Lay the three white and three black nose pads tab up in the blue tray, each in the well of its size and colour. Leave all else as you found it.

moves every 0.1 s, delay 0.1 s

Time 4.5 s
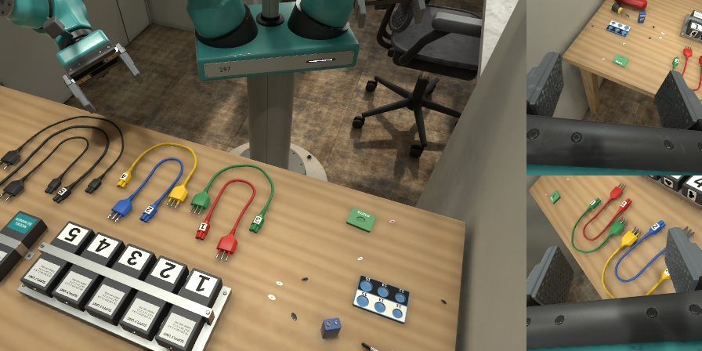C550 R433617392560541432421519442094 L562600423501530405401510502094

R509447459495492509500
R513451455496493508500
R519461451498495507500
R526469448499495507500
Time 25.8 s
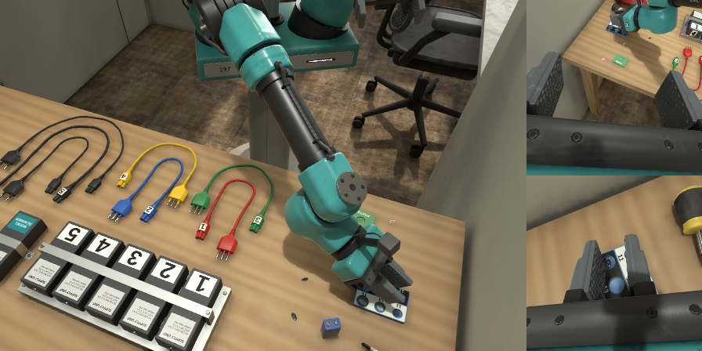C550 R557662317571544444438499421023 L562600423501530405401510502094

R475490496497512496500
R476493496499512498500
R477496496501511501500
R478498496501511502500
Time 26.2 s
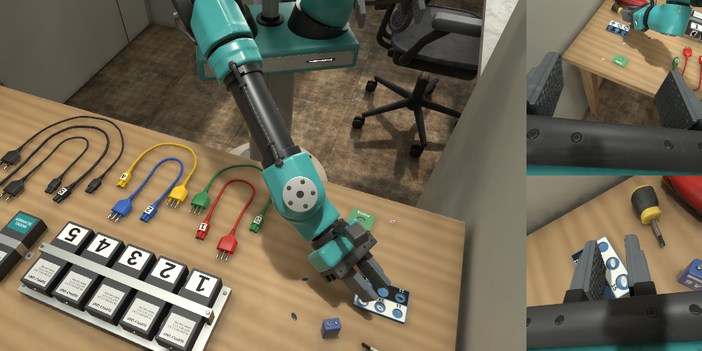C550 R546659315560541432425500434023 L562600423501530405401510502094

R477498496501511501500
R467501493505514503500
R458505491509517505500
R455511491511517506500
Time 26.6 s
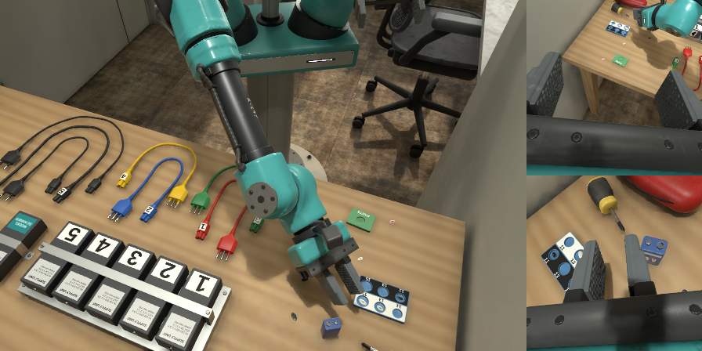C550 R532659312542549424413500451023 L562600423501530405401510502094

R456519491512516505500
R466522493510511504500
R479520496507506502500
R491513498504503501500
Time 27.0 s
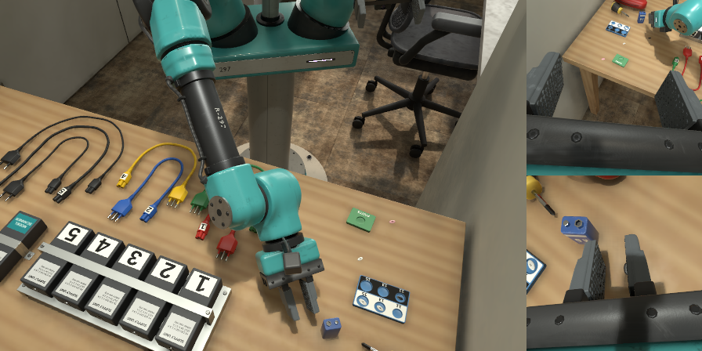C550 R518668310526562426406500467023 L562600423501530405401510502094

hold
hold
hold
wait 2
R499504500
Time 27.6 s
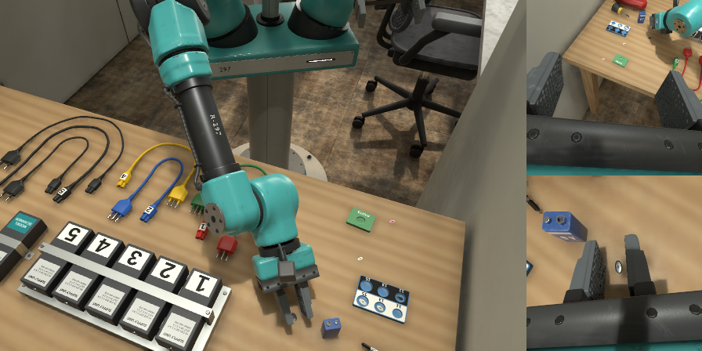C550 R517669309525563427405500468023 L562600423501530405401510502094

R499507500
hold
hold
R500501500
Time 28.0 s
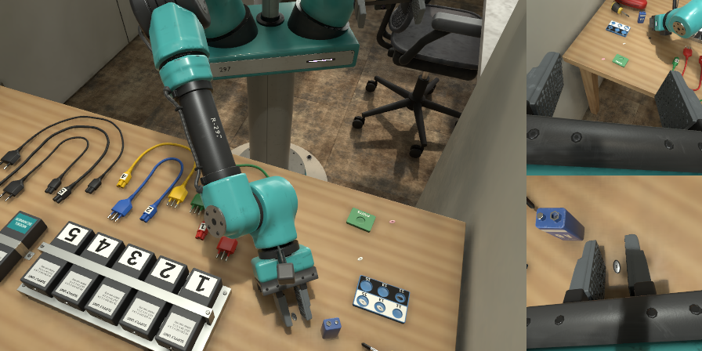C550 R516671309525563426405500468023 L562600423501530405401510502094

hold
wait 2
R500500500500500500497
R500500500500500500496
hold
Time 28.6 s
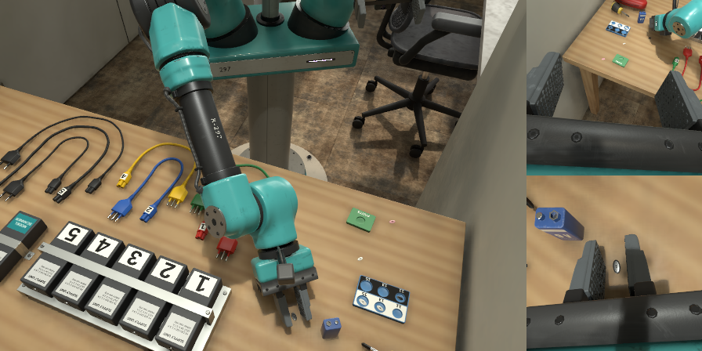C550 R516671309525563427405500468019 L562600423501530405401510502094

R500500500500500500497
hold
R500500500500500500497
hold
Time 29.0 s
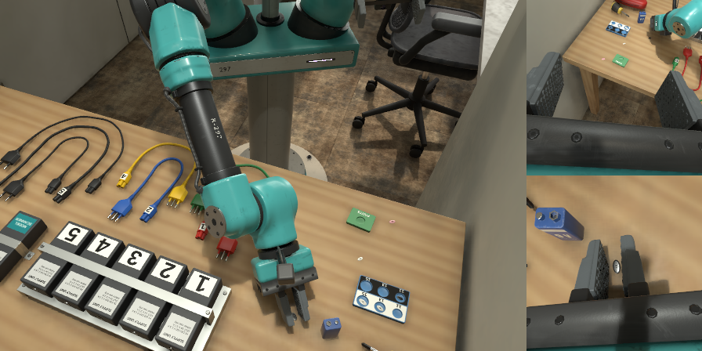C550 R516671309525563426405500468013 L562600423501530405401510502094

R500500500500500500497
hold
R500500500500500500497
hold
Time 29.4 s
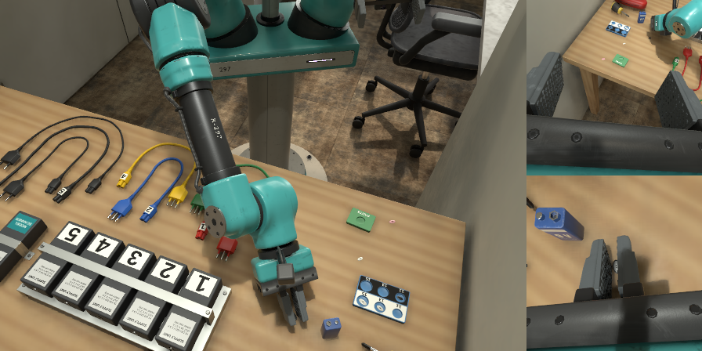C550 R516671309525563426405500468006 L562600423501530405401510502094

R500500500500500500497
hold
hold
hold
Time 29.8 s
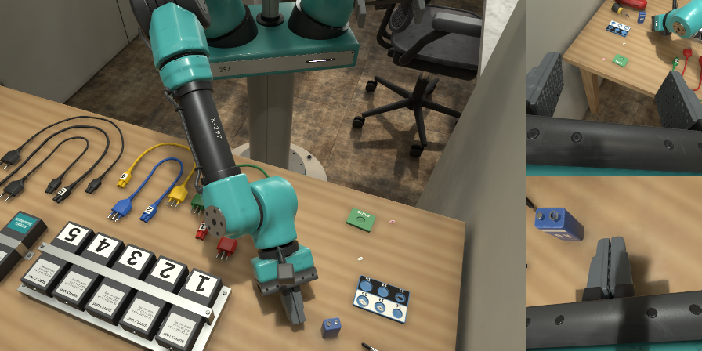C550 R516671309525563426405500468000 L562600423501530405401510502094

hold
R506495502502503500500
R513489505505506500500
R524487509507511500500
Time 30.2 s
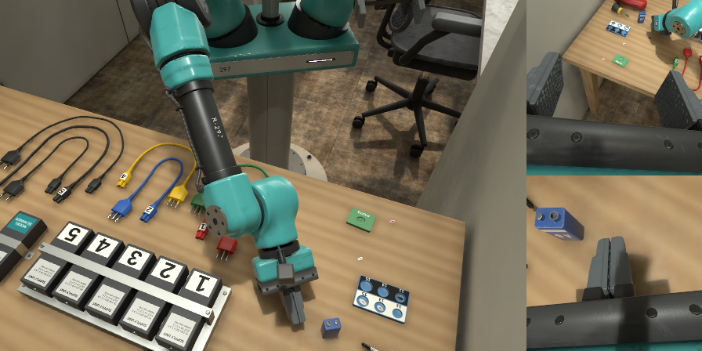C550 R518669310523565427404501471000 L562600423501530405401510502094

R533489512509517501500
R540491515508522502500
R540495516505526502500
R540500517500528502500
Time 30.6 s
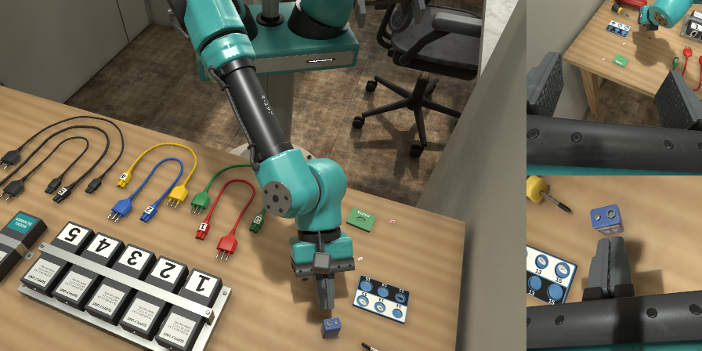C550 R533665316503573432400502498000 L562600423501530405401510502094

R536504516497527503500
R528507513496521503500
R516508508496514502500
R507506503
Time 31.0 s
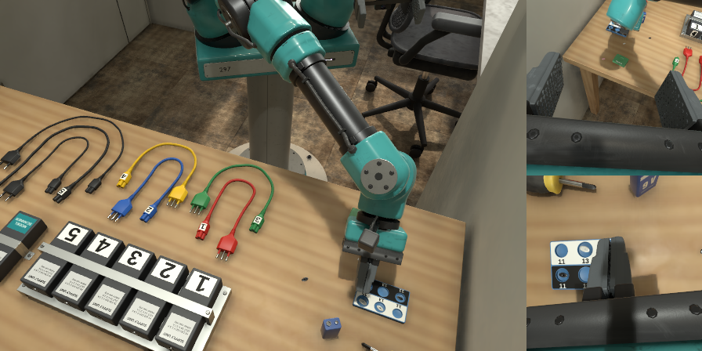C550 R546667322477570433405500532000 L562600423501530405401510502094

R503502501499502500500
hold
hold
R501504501
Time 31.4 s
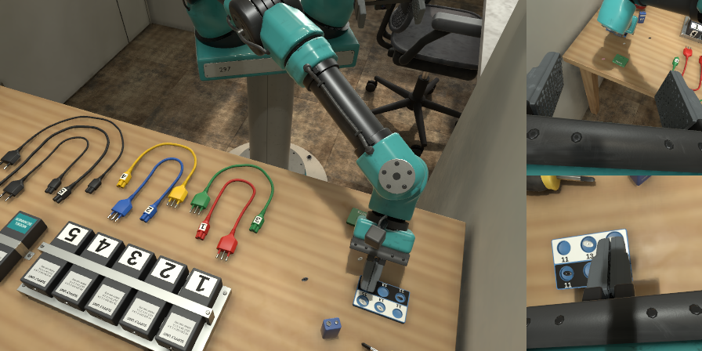C550 R547668322474569433407500536000 L562600423501530405401510502094

R501507501500500500523
hold
hold
hold
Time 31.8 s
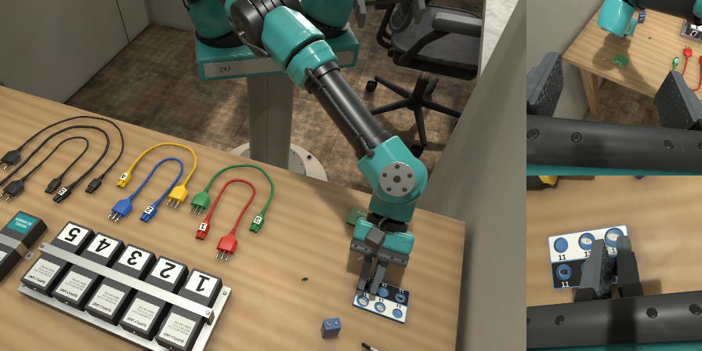C550 R548670323474569433407500536019 L562600423501530405401510502094

hold
hold
R493494501500505500500
R484488503500511499500
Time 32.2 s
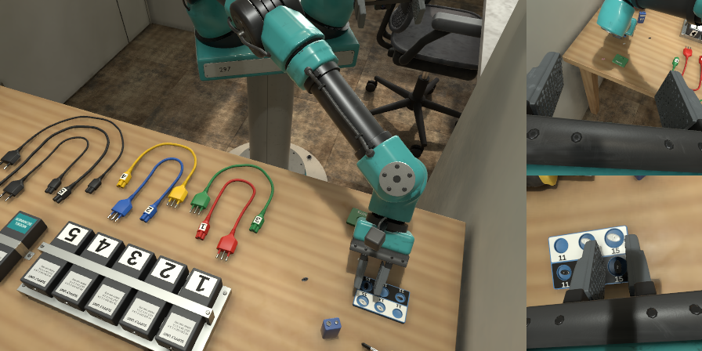C550 R546669323472569434408500539023 L562600423501530405401510502094

R469486505501522499500
R456491508502531499500
R452499509501536499500
R454506509501537499500
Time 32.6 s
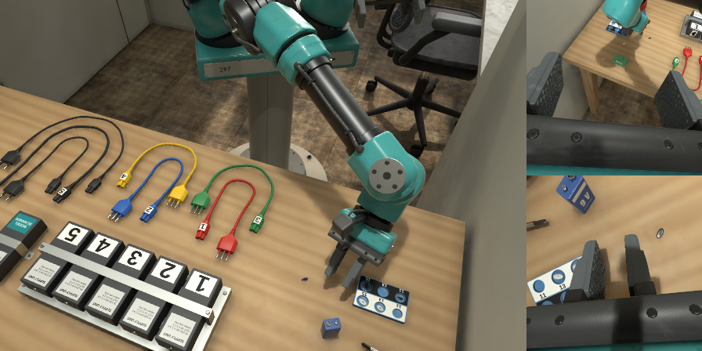C550 R529665326449571452432501573023 L562600423501530405401510502094

R466512507501528500500
R479513505500518501500
R489510503500509501500
hold
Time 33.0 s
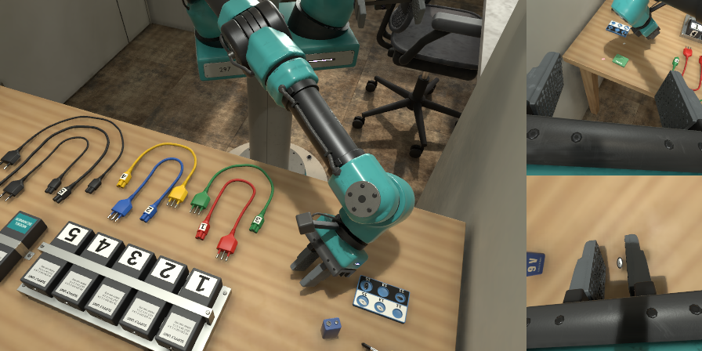C550 R519670328437571470457500590023 L562600423501530405401510502094

hold
hold
R500503500
R500506500
R500505500
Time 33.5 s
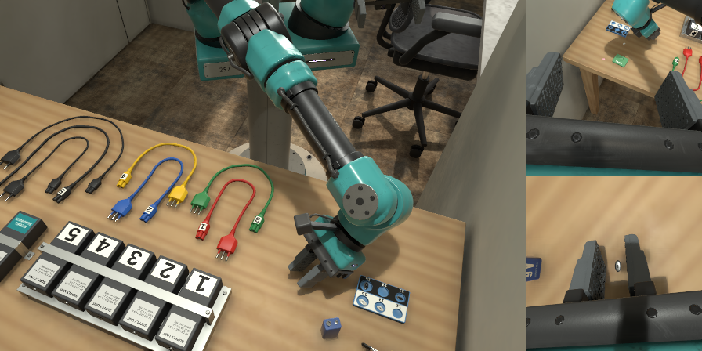C550 R519671328437571470457500590023 L562600423501530405401510502094

hold
hold
R500500500500500500497
hold
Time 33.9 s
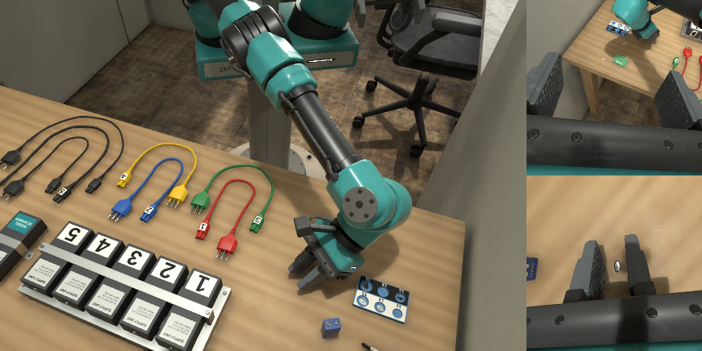C550 R519671328437571470457500590020 L562600423501530405401510502094

R500500500500500500497
hold
R500500500500500500497
hold
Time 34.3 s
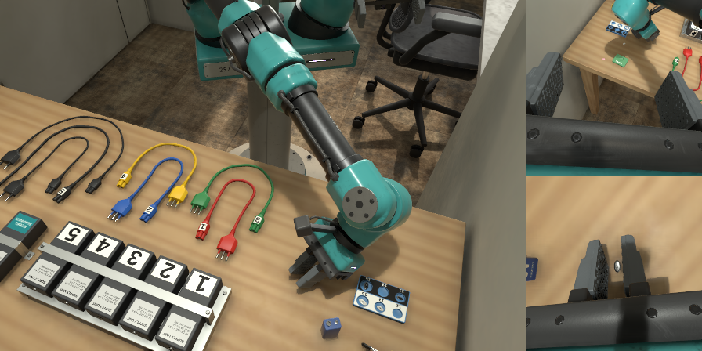C550 R519671328437571470457500590014 L562600423501530405401510502094

R500500500500500500497
hold
R500500500500500500497
hold
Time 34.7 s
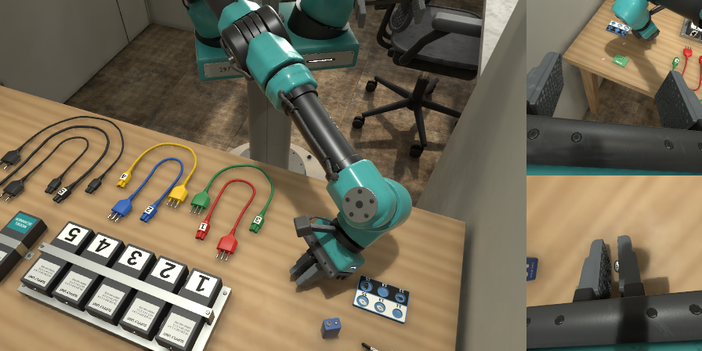C550 R519671328437571470457500590007 L562600423501530405401510502094

R500500500500500500497
hold
hold
hold
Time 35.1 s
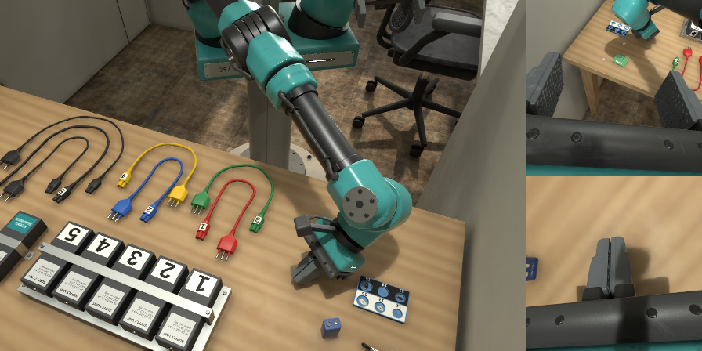C550 R519671328437571470457500590001 L562600423501530405401510502094

R509494498500494499500
R520487495500487499500
R537484491500476499500
R552488487500466500500
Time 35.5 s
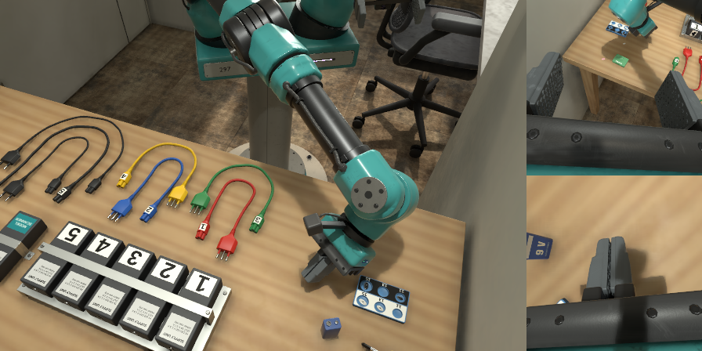C550 R527667326445572458440501580001 L562600423501530405401510502094

R561493485499461501500
R560501486498463501500
R545507490497473501500
R528509494497483501500
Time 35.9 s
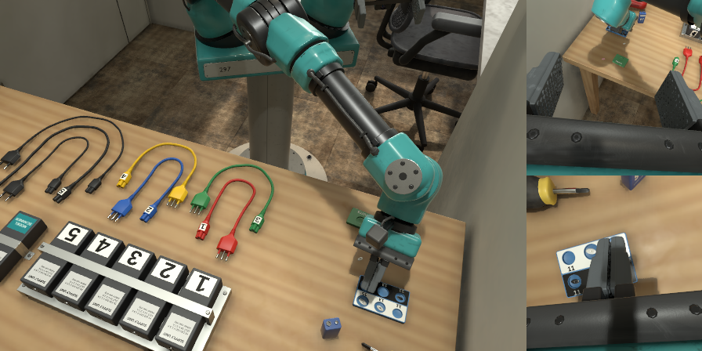C550 R551666321471570434409501540001 L562600423501530405401510502094

R513508497499492500500
hold
R500500500
hold
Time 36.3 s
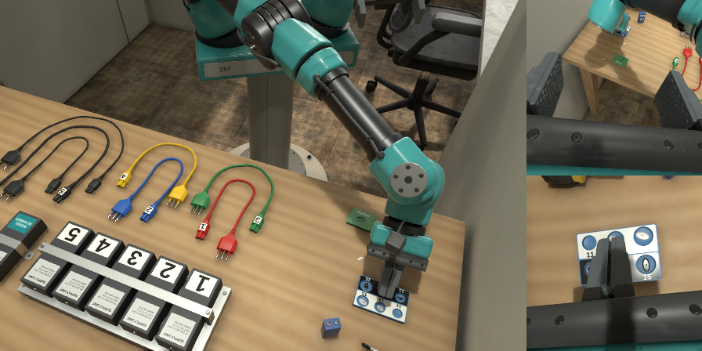C550 R554668320476569432406501534001 L562600423501530405401510502094

hold
R500503500
R500505500500500500522
R500504500
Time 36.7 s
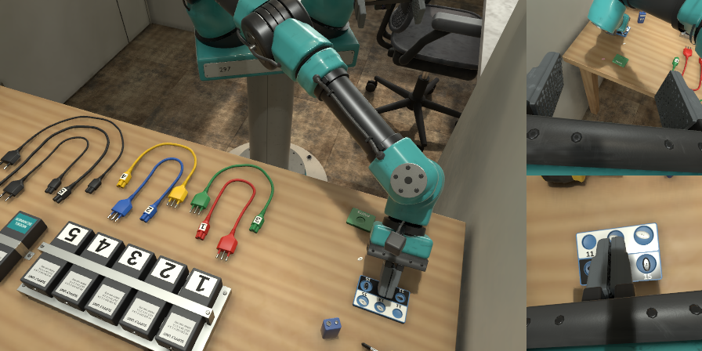C550 R555669320476569432406501534003 L562600423501530405401510502094

hold
hold
hold
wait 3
R497494504500504500500
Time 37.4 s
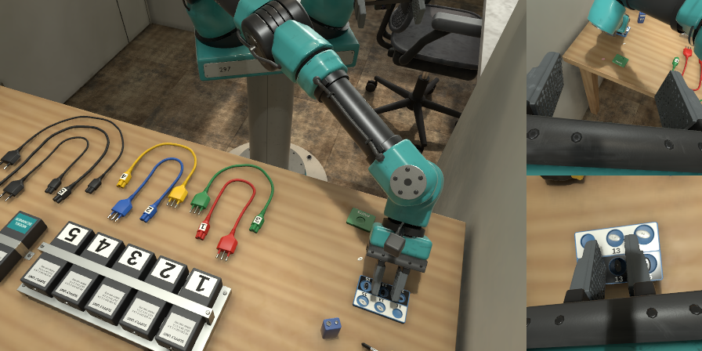C550 R555670320476569432406501534023 L562600423501530405401510502094

R494487510501510499500
R491486519502520499500
R487491527502529499500
R486499531502534499500
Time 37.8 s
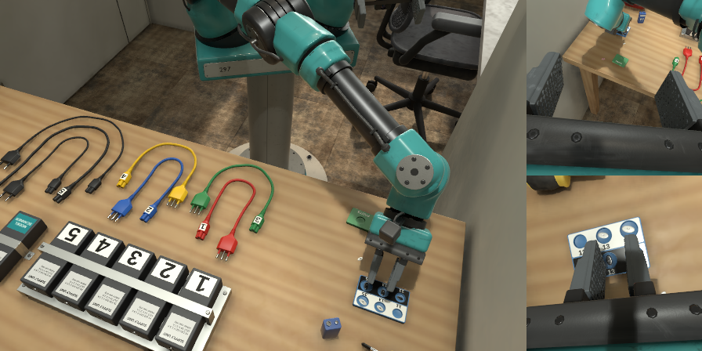C550 R551665326462570440416501554023 L562600423501530405401510502094

R485506530501534500500
R490512524501526501500
R494513515501516501500
R497509507500508501500
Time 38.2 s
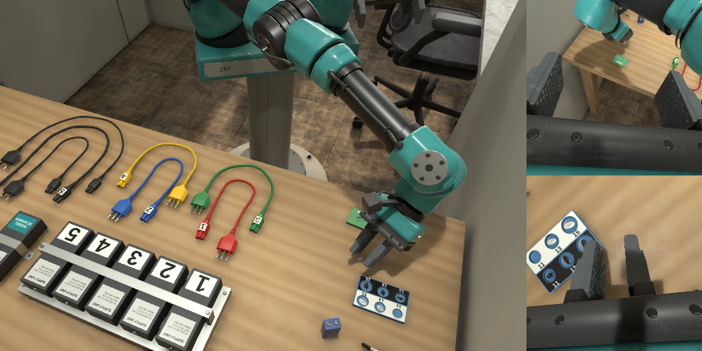C550 R546668337441571462446500584023 L562600423501530405401510502094

hold
R500501500500501500500
hold
hold
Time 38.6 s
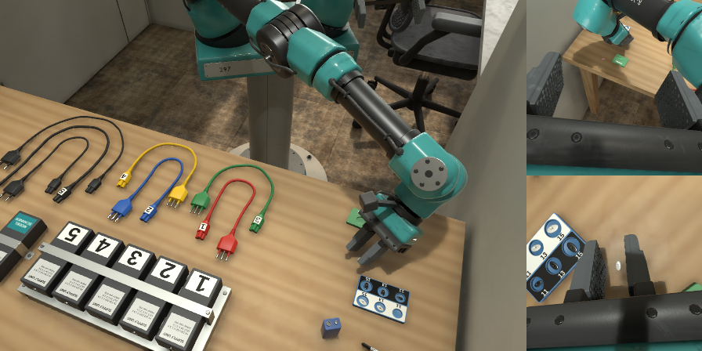C550 R546670338439571465450500587023 L562600423501530405401510502094

R500503500
R500506500
R499505500
hold
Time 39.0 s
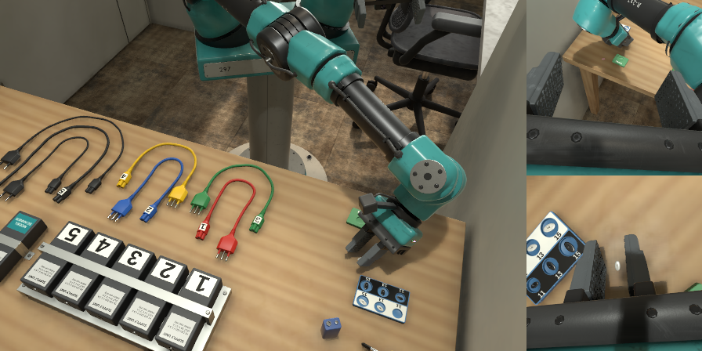C550 R546671338439571465450500587023 L562600423501530405401510502094

hold
hold
R500500500500500500497
R500500500500500500496
hold
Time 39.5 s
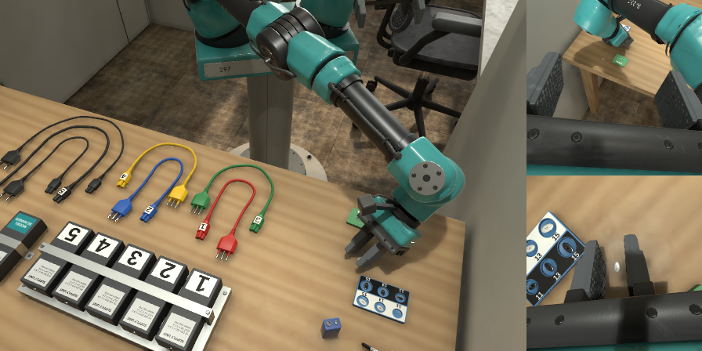C550 R545671338439571465450500587019 L562600423501530405401510502094

R500500500500500500497
hold
R500500500500500500497
hold
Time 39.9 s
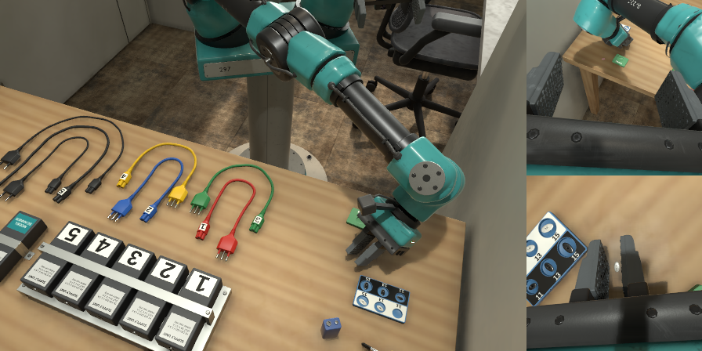C550 R545671338439571465450500587013 L562600423501530405401510502094

R500500500500500500497
hold
R500500500500500500497
hold
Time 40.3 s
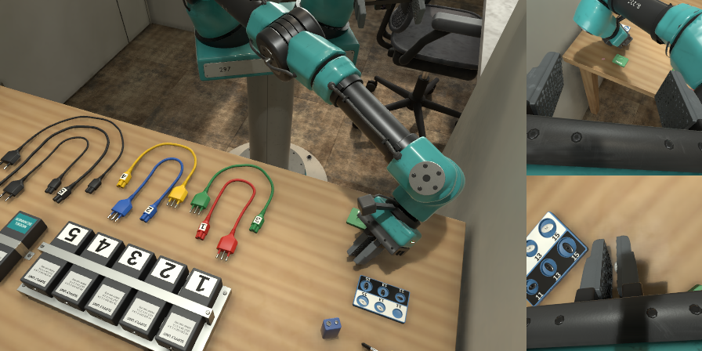C550 R545671338439571465450500587003 L562600423501530405401510502094

R500500500500500500497
hold
hold
R503495495501495499500
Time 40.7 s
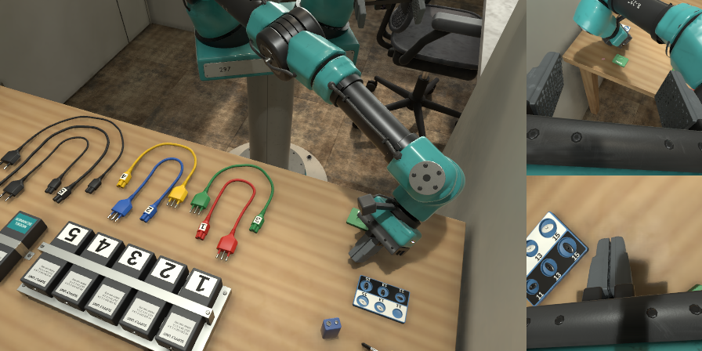C550 R545671338439571465450500587000 L562600423501530405401510502094

R506489488502488498500
R509486477502479497500
R514488468502470497500
R517491465500466498500
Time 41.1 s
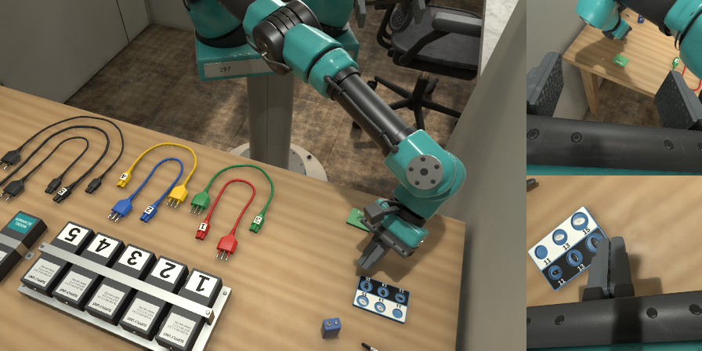C550 R550666329455574451426500568000 L562600423501530405401510502094

R518495464498465500500
R517500464496466501500
R517504467494469502500
R513508475494477502500
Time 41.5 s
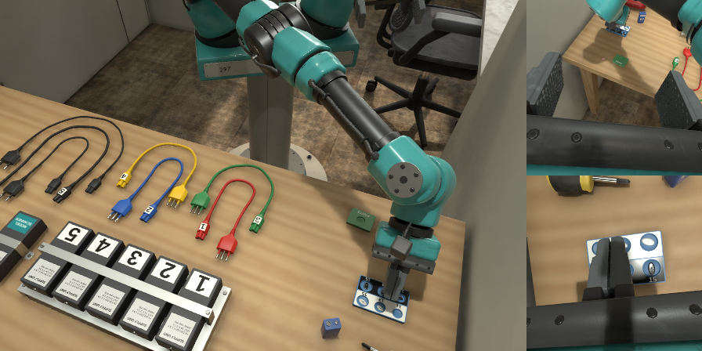C550 R557665314484571431403501524000 L562600423501530405401510502094

R508510485495486501500
R504506494497493500500
hold
R500500499
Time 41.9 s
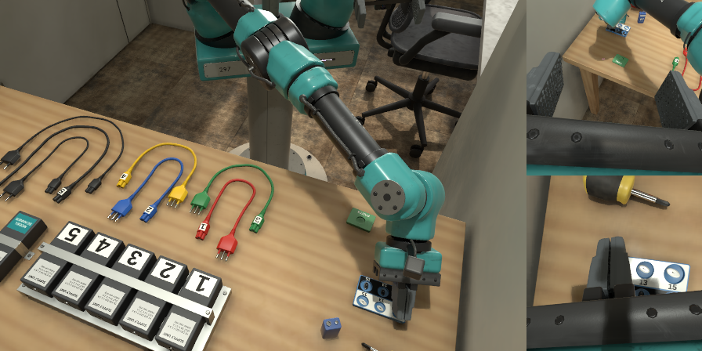C550 R559668310492567427401500511000 L562600423501530405401510502094

hold
hold
R500503500
R500506500500500500523
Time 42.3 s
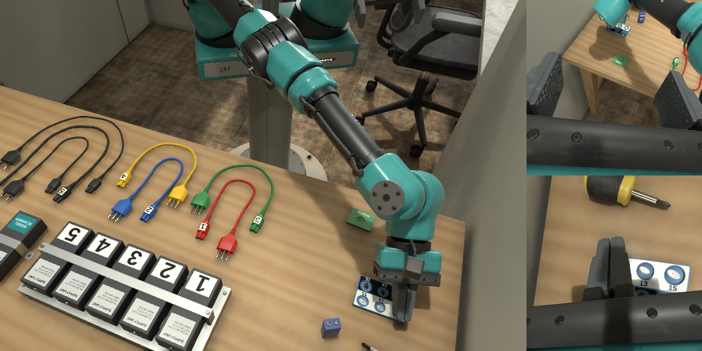C550 R559669310492567426401501511000 L562600423501530405401510502094

hold
hold
hold
hold
